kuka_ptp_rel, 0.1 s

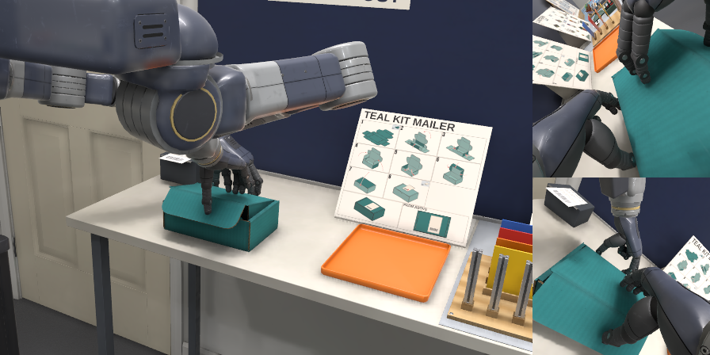R joints 21 92 -115 108 35 -71 106, 489 -41 899, 14 1 -99, 99 2 14, 82, tips 16 0 125, 21 97 125, 4 97 125, -12 97 122, -27 97 106. L joints 8 76 -88 35 114 -62 -68, 619 0 859, 1 1 -100, -10 100 1, 77, tips 15 -1 124, 23 -93 125, 6 -94 125, -10 -41 64, -21 -39 58. Torso joints 572. Base. Camera -469 -616 1344, 85 41 -33, 45 -89 5

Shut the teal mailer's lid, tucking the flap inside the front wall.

R: PTP_REL {A1 -0.27, A2 -0.15, A3 -0.06, A4 -0.02, A5 0.60, A6 -0.29, A7 -0.26}
R: GRIP(92.8)
R: SET_thumb({thumb_x 0.1, thumb_y -1.4, thumb_z -0.2})
L: PTP_REL {A1 -0.03, A2 -0.07, A3 0.00, A4 -0.07, A5 0.00, A6 0.03, A7 -0.07}
L: GRIP(79.1)
L: SET_thumb({thumb_x 0.0, thumb_y 1.7, thumb_z 0.0})
L: SET_index({index_x 0.5, index_y -1.0, index_z 0.0})
L: SET_ring({ring_x 0.0, ring_y 0.0, ring_z 1.4})
L: SET_little({little_x -0.4, little_y 0.1, little_z 1.7})
